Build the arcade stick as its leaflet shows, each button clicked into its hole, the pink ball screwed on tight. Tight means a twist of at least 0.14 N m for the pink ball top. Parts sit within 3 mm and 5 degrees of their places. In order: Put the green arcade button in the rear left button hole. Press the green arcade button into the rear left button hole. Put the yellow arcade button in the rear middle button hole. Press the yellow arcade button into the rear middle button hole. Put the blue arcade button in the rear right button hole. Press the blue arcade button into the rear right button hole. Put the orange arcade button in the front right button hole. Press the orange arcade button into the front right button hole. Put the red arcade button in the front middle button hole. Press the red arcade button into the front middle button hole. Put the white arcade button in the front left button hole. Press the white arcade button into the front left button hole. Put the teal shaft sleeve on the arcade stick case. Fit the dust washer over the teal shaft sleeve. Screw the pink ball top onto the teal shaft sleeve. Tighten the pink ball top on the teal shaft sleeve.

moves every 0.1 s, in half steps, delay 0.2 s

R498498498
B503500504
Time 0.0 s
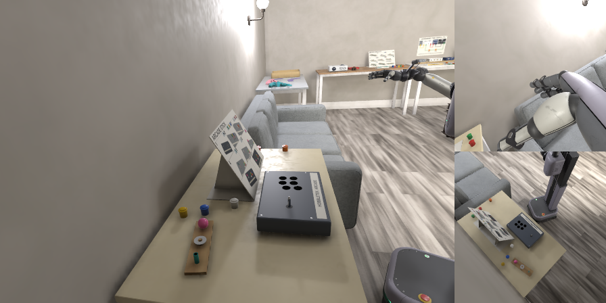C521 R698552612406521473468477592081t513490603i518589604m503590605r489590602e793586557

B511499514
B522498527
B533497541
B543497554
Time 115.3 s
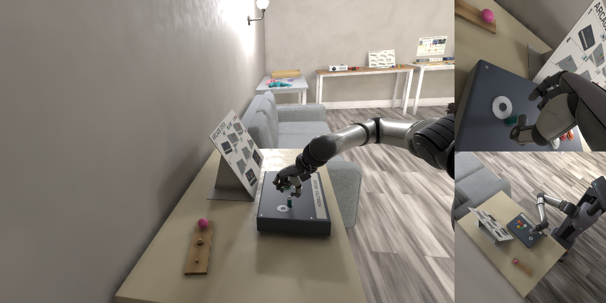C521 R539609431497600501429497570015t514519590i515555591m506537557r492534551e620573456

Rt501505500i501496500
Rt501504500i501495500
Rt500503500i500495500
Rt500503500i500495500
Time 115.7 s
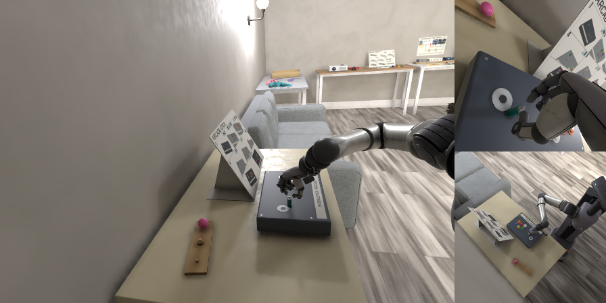C521 R540611431497600501429497570007t515524591i516550592m506536562r492533555e621575456

Rt500503500i500495500
Rt500503500i501495500
Rt500504500
R500496497499500499500t500505499
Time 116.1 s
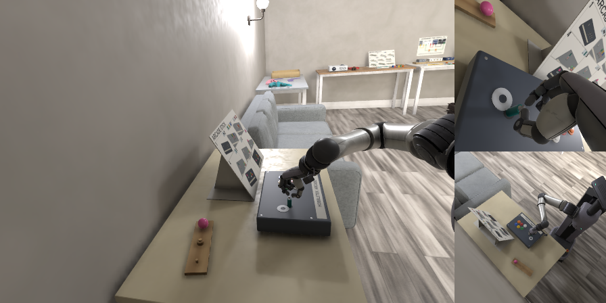C521 R540611431497600501429497570000t515527591i516544592m506536563r492533555e621575456

R496484496494500494500t500505499
R492472494489500489500t500505500
R486468494482502482500t500504500
R482472493475502474500t500504500e456426513
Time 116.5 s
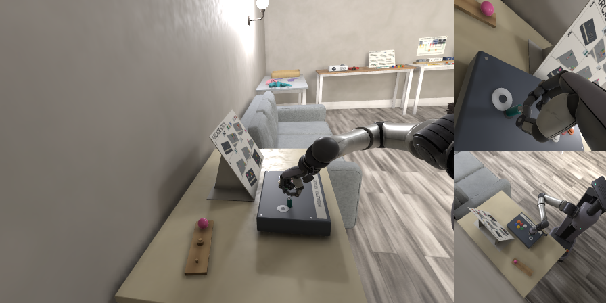C521 R539609431500600499429500570000t515532591i516543592m506536563r492533555e620573456

R479476490472504469500t500502498i500497498m500500499e453416513
R477478489469504469500m500500498r500500498e450412507
R480486489473504473500m500500497e456426501
R484494490477502477500r500500497e467438498
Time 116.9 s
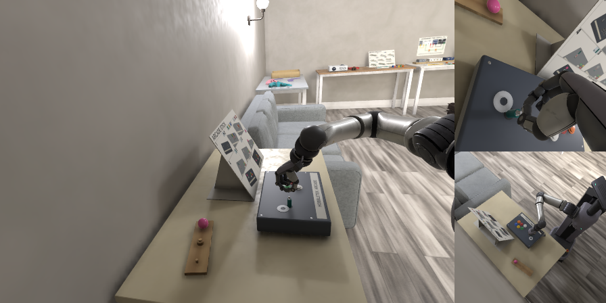C521 R537605429514598485432521570000t514534590i516543592m506536562r492534555e613562458

R490498493m500500498e477460497
Rm500500498r500501498
hold
hold
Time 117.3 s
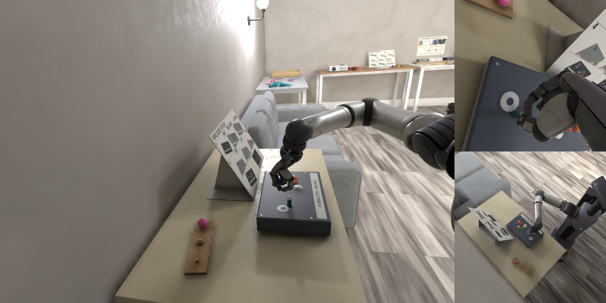C521 R535604428523594476435534568000t514533590i516542592m506536559r492534552e608554458

Rm500501499
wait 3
R499500499
R497500497
hold
R500500497
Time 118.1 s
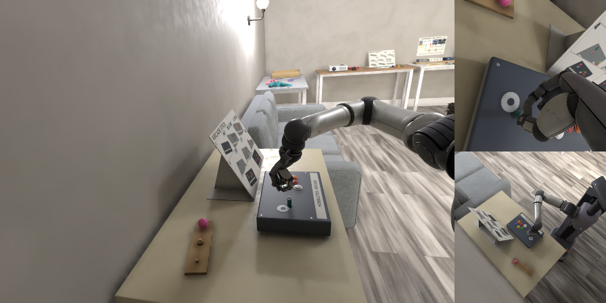C521 R535604428524594475435534568000t514533590i516542592m506537557r492535551e608553458

R500500497
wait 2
Rt501502499i500499499
Rt510506500i499509505m499499506r500500501
Rt527516498i498538511m498508532r500498515
Rt535529490i502564500m496545547r497518543
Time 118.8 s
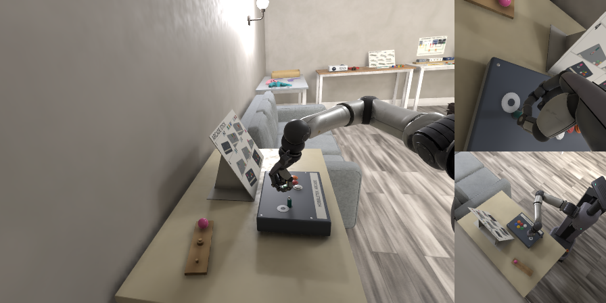C521 R535605428524594475435534568000t515533590i516543592m506537557r492535551e608553458

Rt528537480i503563486m497583527r494561544
Rt510538474i507539482m500582497r493587514
Rt496528479i506515489r496570488
Rt496515486
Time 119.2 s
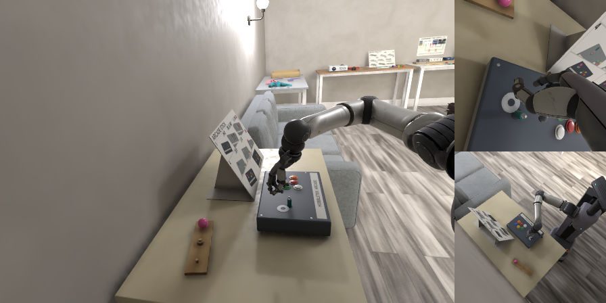C521 R535605428524594475435534568026t554565579i517610592m502596605r487569601e608553458

Rt496503498i499490508m500496503r500507494
Rt498489507i493465521m499462517r501482512
Rt490476512i493439521m500424503r504437513
Rt480465508i496440511m502422470r506419483
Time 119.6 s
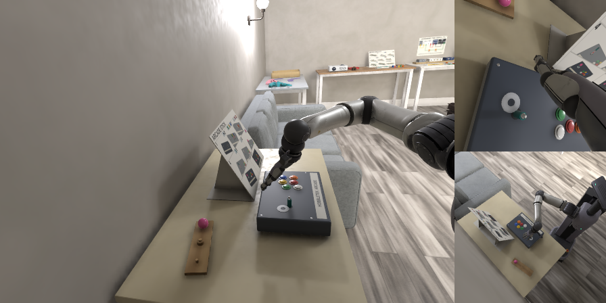C521 R535605428524594475435534568019t549585563i520612591m503622592r485619584e608553458

Rt473463497i499456500m503451458r505439459
Rt481474495r503475460
Rt489487496i501491498
Rt495497498i500497499m500500497
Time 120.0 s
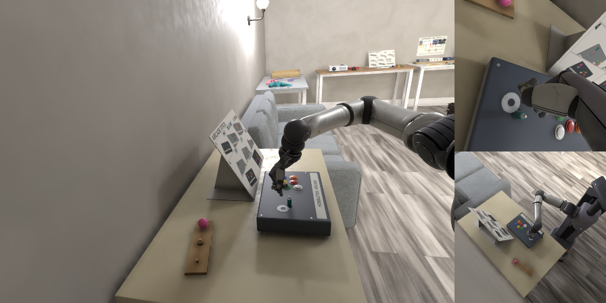C521 R535605428524594475435534568000t526547571i514546606m505537568r491535567e608553458

R500504500t498498499i500497499r500500498
R499518501
R496536504t498498499
R494552506
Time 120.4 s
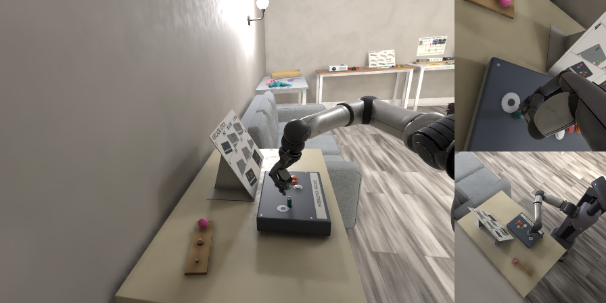C521 R535605428524594475435534568000t519539568i514541605m505537563r492534556e608553458

R494558506
R497558503
R499548501
R500532500
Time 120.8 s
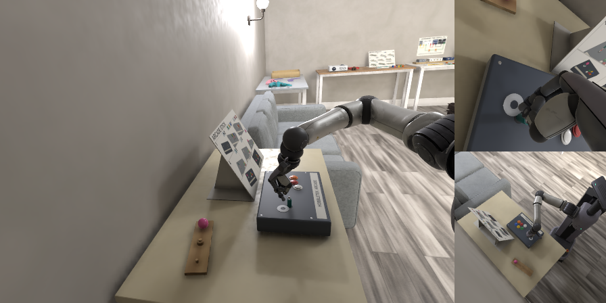C521 R534613429524594475435534568000t517537567i514540605m505537563r492534555e606552458

hold
hold
hold
R500500497
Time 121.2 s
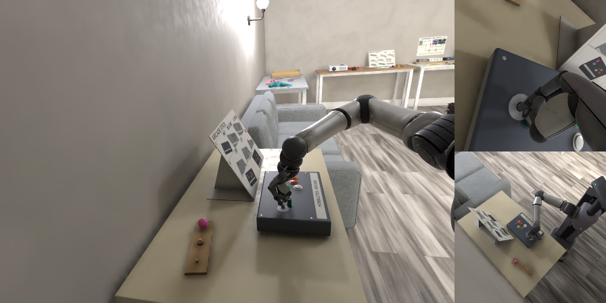C521 R534618429524594475435534568000t517537567i514540605m505537563r492534555e606552458

hold
R499500499i500499500
R490500501
R482498504
R476498507i500501500
R475498508
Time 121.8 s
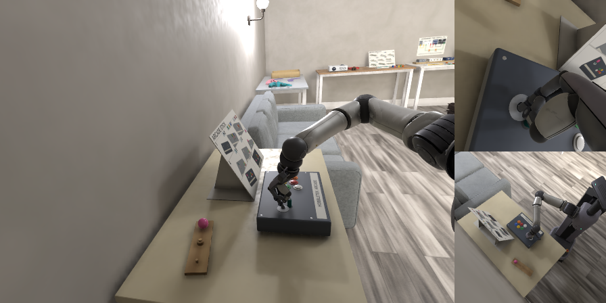C521 R533618430524594475435534568000t517537567i515539604m505537563r492534555e604550457

R475498508
R473498510
R472498508i500501500
R472498508
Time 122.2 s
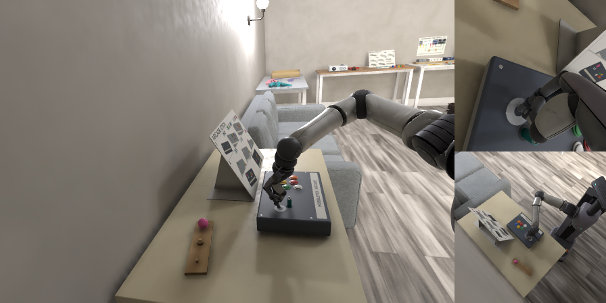C521 R530618431524594475435534568000t517537567i515538604m505537563r492534555e601546456

R473498510i500501500
R476494507i499503501
R483478506
R490460501i500501501e504500501
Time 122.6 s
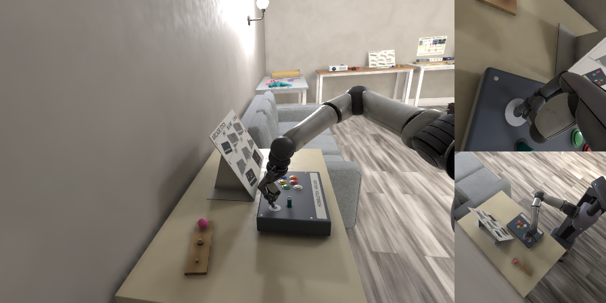C521 R525618433524594475435534568000t517537567i515538604m505537563r492534555e597543454

R497444500i500501500
R500442500i500501500
R501454499
Ri500499500
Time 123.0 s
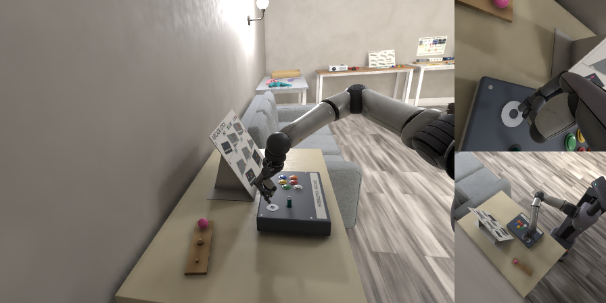C521 R523612433523594475435534568000t517537567i515539604m505537563r492534555e598543455

hold
Ri500499500
Ri500501500
hold
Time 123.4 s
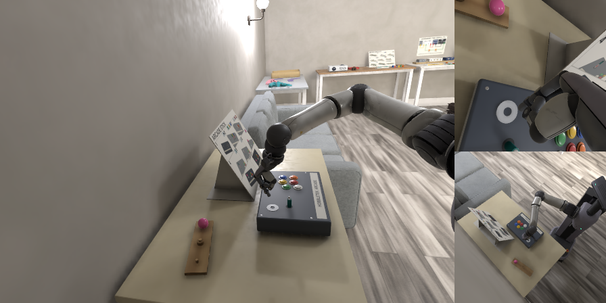C521 R523608433524594475435534568000t517537567i515539604m505537563r492534555e598543455

hold
Rt500501506i498510503
Rt499492526i498523504
Rt495471536i497540502
Rt496455528i499538498
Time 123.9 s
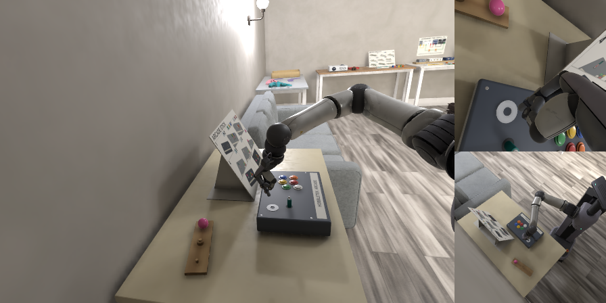C521 R523608433524594475435534568000t517537576i513547606m505537563r492534555e598543455

hold
Rt500477500i501514497
Rt500491498i501510497
Ri500507498
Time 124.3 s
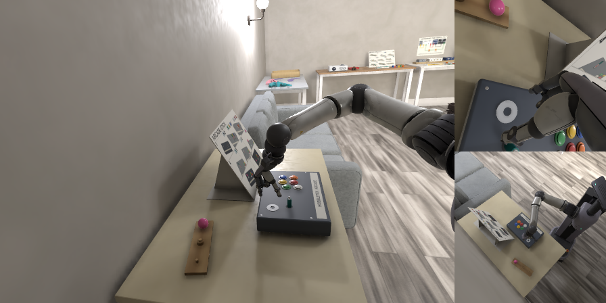C521 R523608433524594475435534568053t513494604i513582606m505537563r492534555e598543455

hold
hold
hold
hold
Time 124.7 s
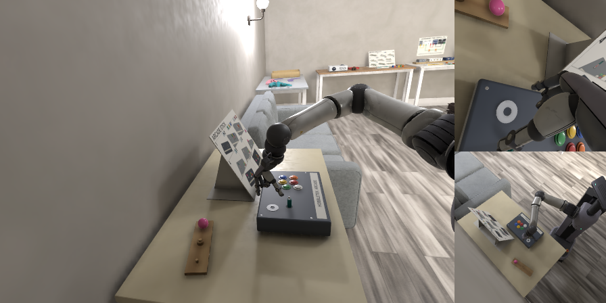C521 R523608433524594475435534568060t513490603i513589604m505537563r492534555e598543455

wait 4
R504500493508510506500t500507500i500494501
R510500487517518511500t500512497i500488496
R514500483525526517500t500515490i500488493
R516498482528528520500t500513488i500488487
R516500482530528521500t500506497i500498500m500500499
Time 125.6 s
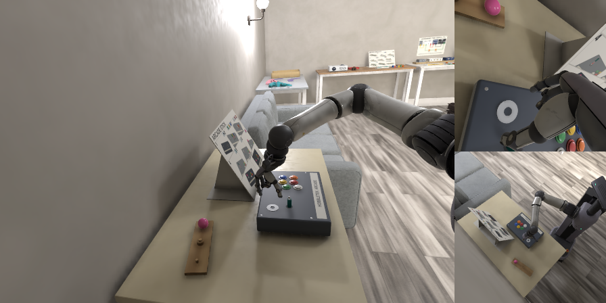C521 R524608432518596480439527574042t513502600i513576601m505537563r492534555e599542455

R516502482530528521500t499500499i500499497
R513508482525524520500t499501499i500500499
R511512483521520516500t500502498i501496497m500500499r500500498
R509512489514514511500t500502496i500497496m500500501r500499500
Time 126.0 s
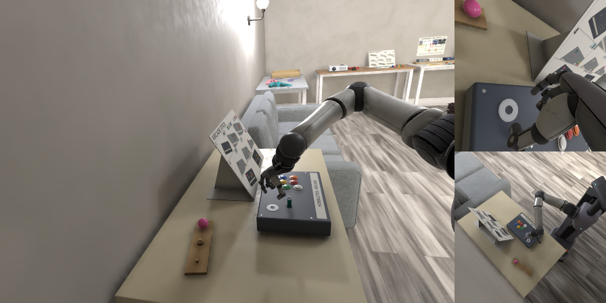C521 R526609430505600494449508586034t513508595i513572596m505537562r492534555e596540453

Rt500500501i500499500m500499500r500500499
Rt500498499i500500497m500500501r500500501
Rt500500499i500501500
R500498497t500503498i500499499m500500498r500500499
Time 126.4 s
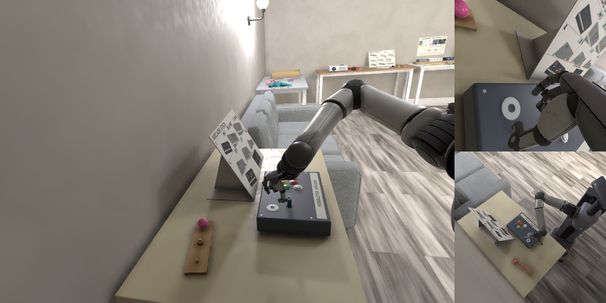C521 R527610429500600500454500589032t513509593i513569594m505536562r492534555e594539452

Rt500501499m499500500r500500501
R499500499t500502500i500498499m500500498r500500499
R497514503m500500498r500500498
R496530507
R494546511t500499499i500501499m500500502r500500501
R494552511
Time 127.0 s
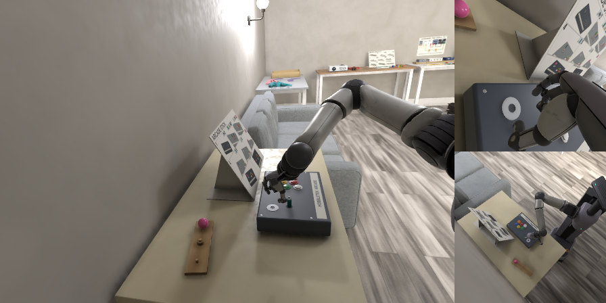C521 R527611430500600500454500589029t513511592i513568592m505537560r492534554e593539452

R494548508r500500502
R499540504
R500526500
R501514499500498500500
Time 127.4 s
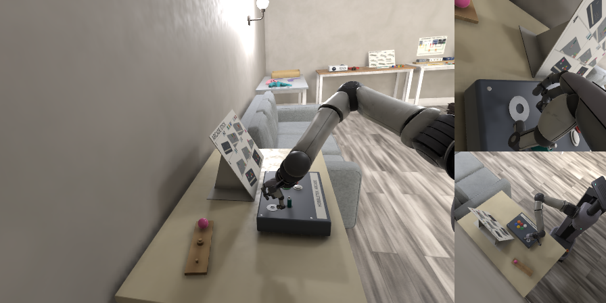C521 R526619431500600500454500589030t513510591i513569591m505537562r492534555e590540451

hold
Rt500503500i500496500
Rt501505500
Ri501495501
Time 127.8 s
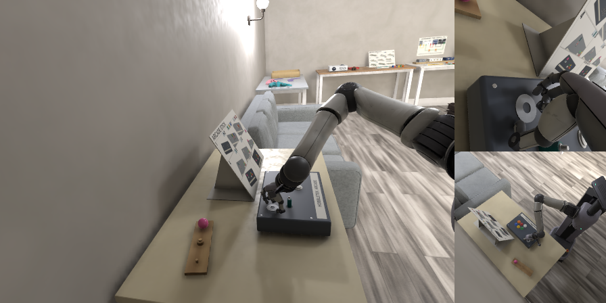C521 R526621432500600500453500588030t513510591i513569591m505537562r492534555e589540451

Rt501505500i501495501
hold
Ri500495500
Rt500501500i500495500
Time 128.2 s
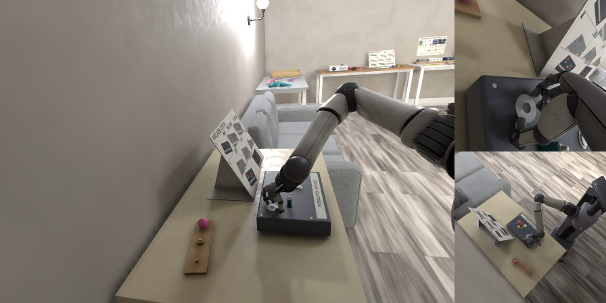C521 R526621432500600500453500588022t514515591i514563591m505537562r492534555e589540451

Rt500498500i500499500
Rt499501499i500498499m500500498r500500498
Rt500501499m500500497
Rt500504499i500497500r500500497
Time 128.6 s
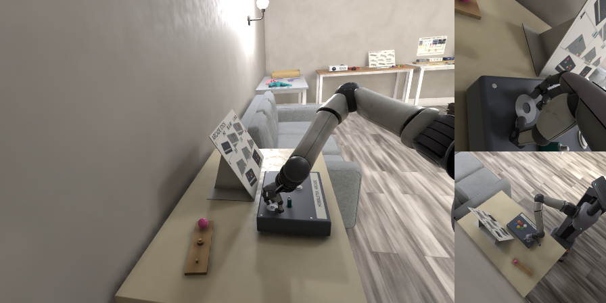C521 R526621432500600500453500588021t514515591i514560591m505537562r492534555e589540451

Rm500500497
Rt500503499r500500498
Rm500500498r500501498
Rt500502499
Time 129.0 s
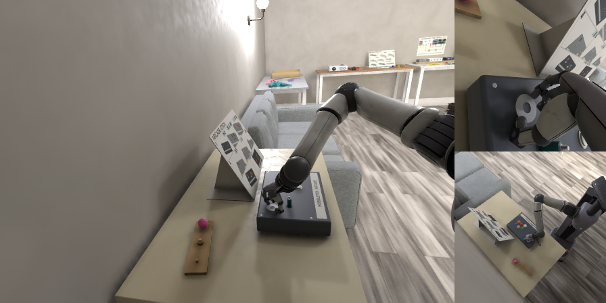C521 R526621432500600500453500588020t513516591i514561591m505537558r492534552e589540451

hold
R500500500
R500498500
R500496500
hold
R500494497
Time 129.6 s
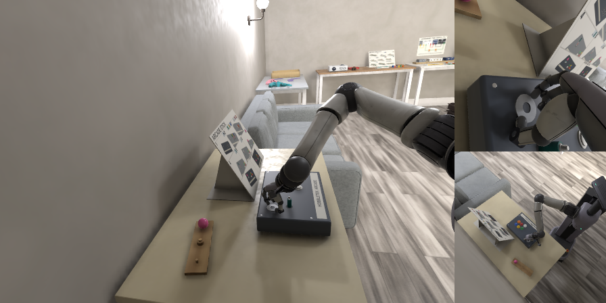C521 R526621432500600500453500588020t513516591i514561591m505537557r492535550e589540451

R500494497
R500490497
R501484499
R501468499500498500500
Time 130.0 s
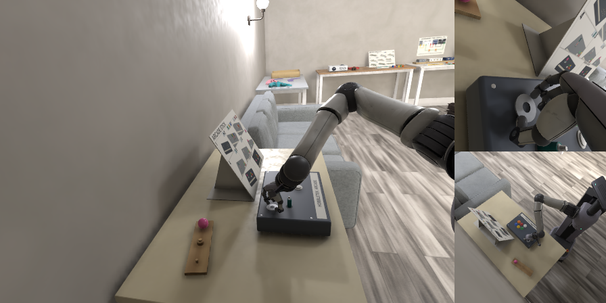C521 R526621432500600500453500588020t513516591i514561592m505537557r492535550e590540451

R504448499500494500500
R518432499500484503500e571530531
R537426497499472504500e612586547
R558444493496462507500e637662544
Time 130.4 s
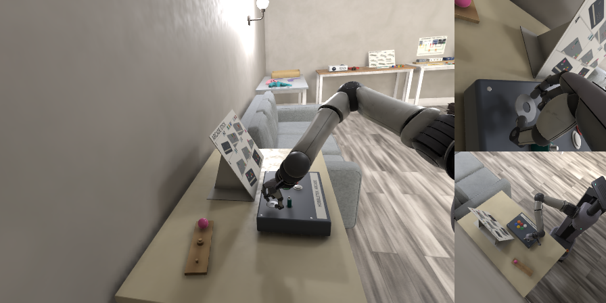C521 R526616432500600500452500588020t513516591i514561592m505537557r492535550e594540453

R571464492496458507500t500502500i500497499e644702520
R567494493497464506500t500501501i500499501m500500505r500499505
R552516499500474506500t501504501i501496501
R533524502t501505501i500496501
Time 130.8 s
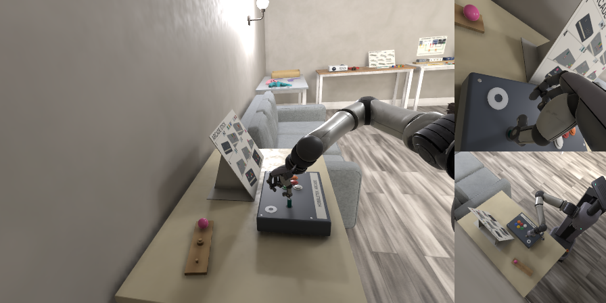C521 R534607431497600497436501577016t513518590i514557591m505537557r492535550e615565458

R517518500501492501500t501505500i501495500
Rt500504500i500495500
Ri500495500
Rt500503500i500495500
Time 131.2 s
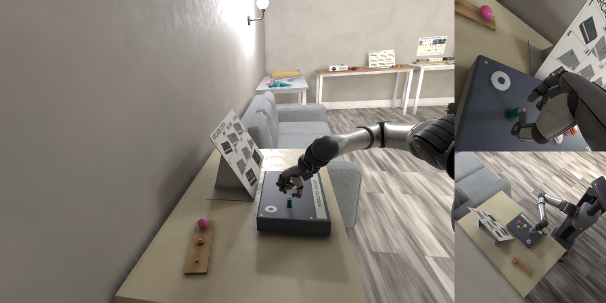C521 R539610431496600497429499571009t514523591i515552592m505537562r492534555e623575456

Rt500503500i501494500
Rt500503499i501494499
Rt500503499i501495499
Rt500504499
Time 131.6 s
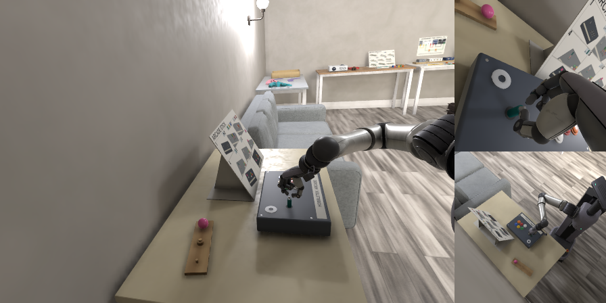C521 R540611431496600497429499570002t514527591i516546592m505537562r492534555e623575456

R497494497t500497500i498511500
R490484496501506499500t499487500i498517500
R480476491501512499500t499481501i497524500
R462480487501522496500t498485501
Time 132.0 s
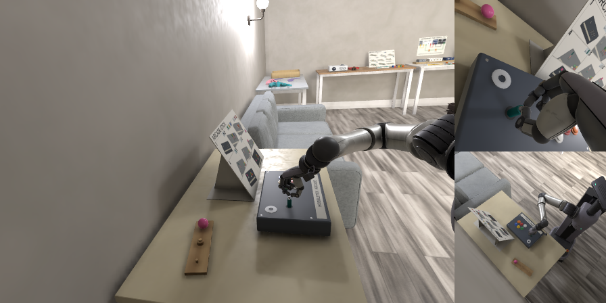C521 R539610431496600497429499570002t514528590i515548592m505537562r492534555e622574456

R448488484503530494500
R438496486504538493500t499497500
R438502486506540494500
R448512484504534496500
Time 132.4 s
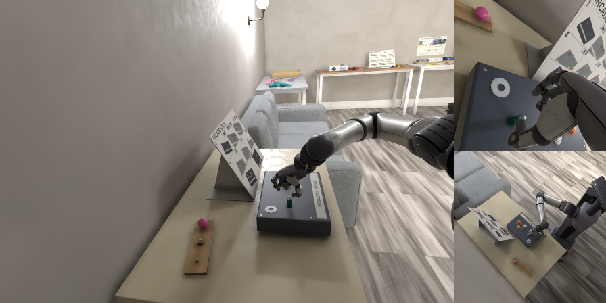C521 R534608429498600498437500578029t512511591i513568592m505537562r492534555e607553458

R460516483501524499500
R477514489500514500500
R489508494
hold
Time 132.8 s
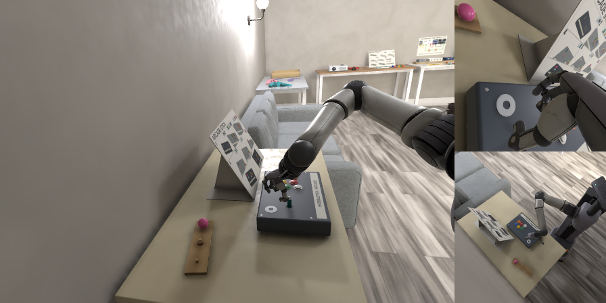C521 R526610427500600500452500588030t512510591i513569591m505537562r492534555e592538451

hold
hold
R499514501
R496530507
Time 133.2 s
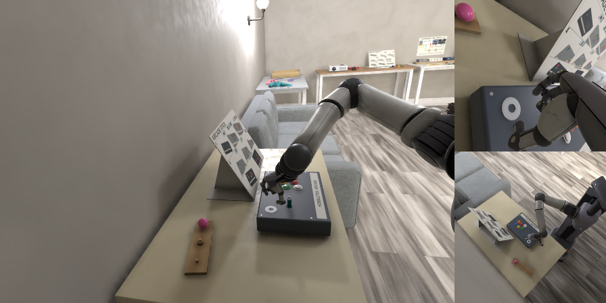C521 R525611427500600500454500589030t512510591i513569591m505537562r492534555e590537450

R494546511
R494554511
R497550508
R499542504
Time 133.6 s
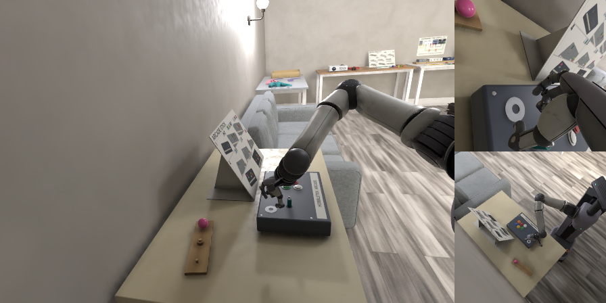C521 R524616429500600500454500589030t512510591i513569591m505537562r492534555e588538450

R500526500
hold
hold
R501504499t501502500i500496500
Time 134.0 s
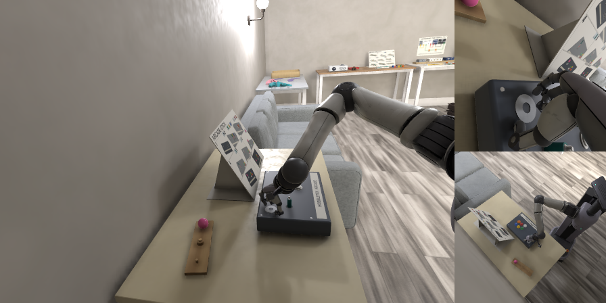C521 R524621429500600500453500589030t512510591i513569591m505537562r492534555e586539449

Rt502506499i501495500
hold
Rt501505500i500495500
hold
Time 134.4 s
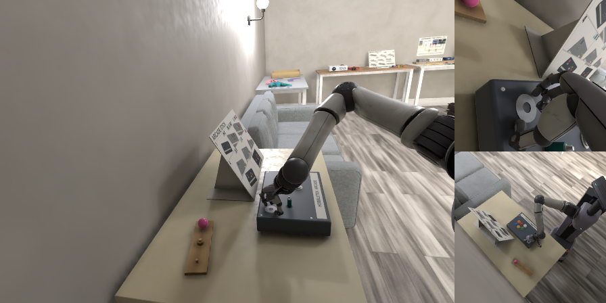C521 R524622429500600500453500589024t513514590i514565591m505537562r492534555e586539449

Ri500496501
Ri500496501
Rt500498500i500499500
Rt500500499i500498499m500500498r500500498
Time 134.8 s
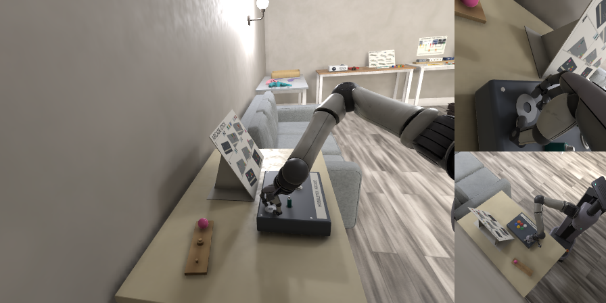C521 R524621429500600500453500589021t513516591i514562591m505537562r492534555e586539449

Rt500501499i500497499m500500497
Rt500503500i500497500r500500497
Rm500500497
Rr500500498
Rm500500498r500501498
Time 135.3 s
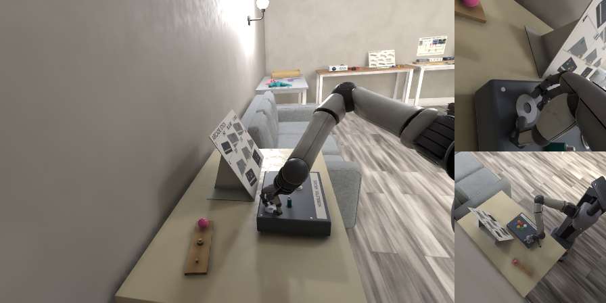C521 R524622429500600500453500589021t513516590i514561591m505537559r492534553e586539449

hold
hold
hold
R501500499
hold
hold
R501498499
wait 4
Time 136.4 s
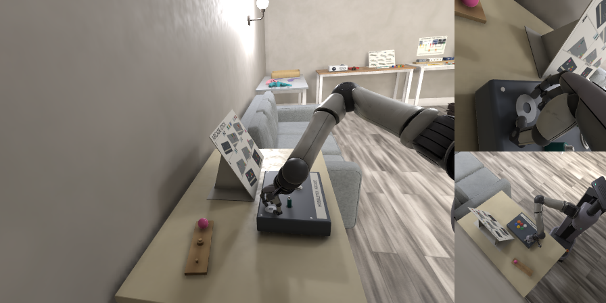C521 R524621429500600500453500589020t513516591i514561591m505537557r492535550e586539449

R499496499
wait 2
R501494499
R501494499
R501494499
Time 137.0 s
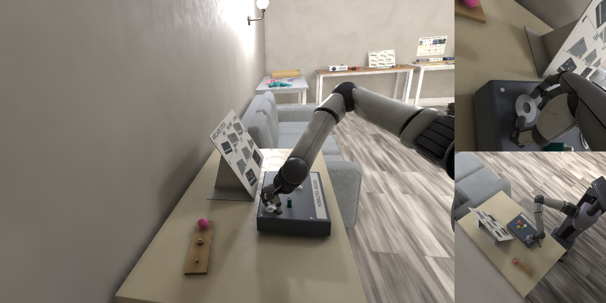C521 R524621429500600500454500589020t513516591i514561591m505537557r492535550e587539449

R501494499
hold
hold
hold
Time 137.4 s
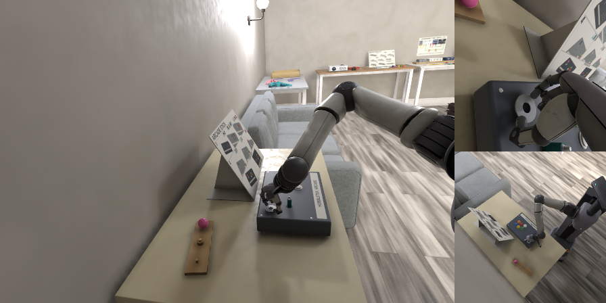C521 R524620429500600500454500589020t513516591i514561591m505537557r492535550e587539449

R500474497500498500500
R504452499500494500500
R521430502501482501500
R544424504503472503500
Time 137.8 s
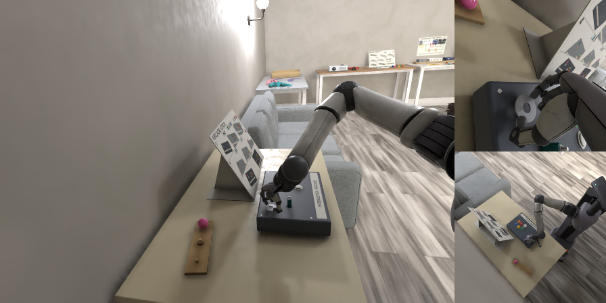C521 R524618429500600500453500588020t513516591i514561591m505537557r492535550e589539450

R559440506503466503500
R566464502503464503500e630676540
R565486497501466501500t501503499i501496499e622708515
R555508499501472501500
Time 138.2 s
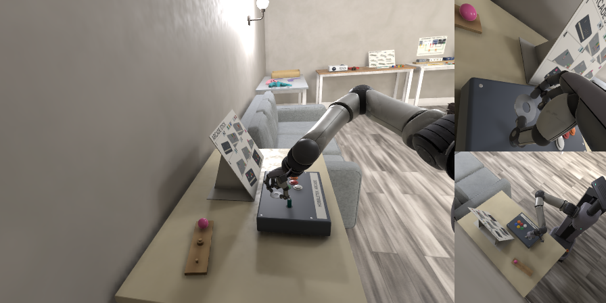C521 R532608431498600501440498580019t513517591i514560591m505537557r492535550e606550457

R544524502501480501500t500502500i500497500
R528524503t500502500i500498501m500500506r500499505
Rt500504500i500496501
R504506501t500504501i500496501m500500504
